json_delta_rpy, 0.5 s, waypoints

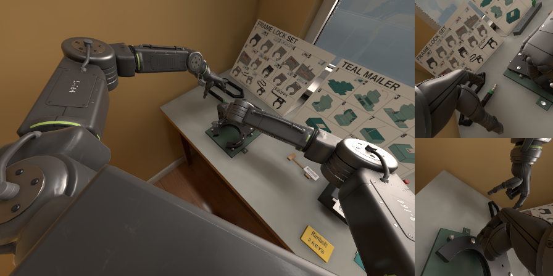R 534 148 850, 10 8 -99, 76 63 12, 0, tips 18 37 68, 15 38 104, 5 37 63, -8 34 56, -19 33 50. L 633 221 892, 0 0 -100, -76 65 0, 81, tips 13 11 103, 20 -89 104, 6 -90 105, -9 -33 55, -18 -33 50. Base. Camera 118 30 1369, 49 22 -84, 40 -91 0

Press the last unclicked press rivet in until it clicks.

{"right": {"position": {"x": -0.9, "y": -0.5, "z": -16.5}, "thumb": {"thumb_x": 0.4, "thumb_y": 0.1, "thumb_z": -0.1}, "index": {"index_x": -0.2, "index_y": 1.6, "index_z": 0.4}, "middle": {"middle_x": -0.2, "middle_y": -0.5, "middle_z": -0.4}, "ring": {"ring_x": 0.0, "ring_y": 0.0, "ring_z": -0.1}, "little": {"little_x": -0.3, "little_y": -0.6, "little_z": 0.4}}, "left": {"position": {"x": 0.0, "y": -0.1, "z": 0.0}, "thumb": {"thumb_x": -0.9, "thumb_y": 0.2, "thumb_z": -0.1}, "index": {"index_x": 0.0, "index_y": -0.2, "index_z": -0.1}, "middle": {"middle_x": 0.0, "middle_y": 0.2, "middle_z": -0.8}, "ring": {"ring_x": -0.1, "ring_y": 0.1, "ring_z": 0.0}, "little": {"little_x": 0.3, "little_y": 0.0, "little_z": 0.0}}, "base": {"forward": 0.0, "left": 0.1, "turn_left": 0.0}}
